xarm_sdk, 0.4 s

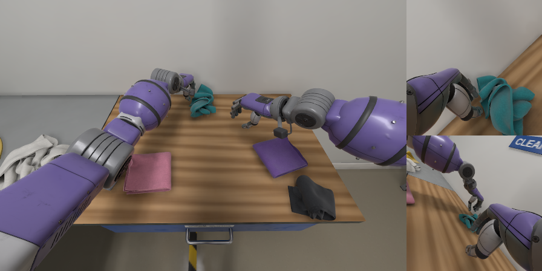R 557 -124 918, 26 22 -94, 71 61 34, 34, tips 15 23 124, 21 71 125, 4 72 125, -12 72 122. L 761 57 873, 28 -9 -96, -92 27 -29, 22, tips 15 -28 124, 21 -65 125, 4 -66 125, -12 -66 121. Base. Head 0 50. Camera 166 0 1303, 64 0 -77, 0 -100 0
right.set_servo_cartesian([557.0, -123.5, 918.4, 159.9, 0.2, 130.8])
right.set_gripper_position(299)
right.move_thumb(14.6, 22.5, 124.2)
right.move_index(21.0, 71.1, 125.4)
right.move_middle(3.9, 71.5, 125.4)
right.move_ring(-12.3, 71.8, 121.9)
left.set_servo_cartesian([760.8, 56.8, 873.1, -162.9, -0.4, -106.3])
left.set_gripper_position(195)
left.move_thumb(15.1, -28.4, 124.4)
left.move_index(20.9, -65.1, 125.2)
left.move_middle(3.7, -65.8, 125.3)
left.move_ring(-12.4, -66.0, 121.5)
base.move(0.0, 0.0, 0.0)
head.move(-0.1, 49.9)

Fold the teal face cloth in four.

right.set_servo_cartesian([556.9, -123.3, 906.4, 159.9, -0.5, 130.8])
right.set_gripper_position(301)
right.move_thumb(14.7, 22.3, 124.2)
right.move_index(21.0, 71.6, 125.4)
right.move_middle(3.9, 71.6, 125.4)
right.move_ring(-12.2, 71.9, 121.9)
left.set_servo_cartesian([759.8, 56.7, 860.3, -162.9, -0.3, -106.4])
left.set_gripper_position(197)
left.move_thumb(15.2, -28.1, 124.5)
left.move_index(20.9, -65.7, 125.7)
left.move_middle(3.7, -65.9, 125.9)
head.move(-0.1, 49.8)
